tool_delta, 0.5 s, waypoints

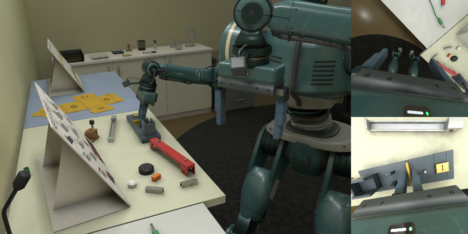R -159 482 1203, -25 96 -9, -36 -1 93, 14. L 130 249 570, 0 100 0, -78 0 63, 110. Base. Camera 524, -1 37 93, 100 4 0

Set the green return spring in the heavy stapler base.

R505500483 L500500500 B500500500
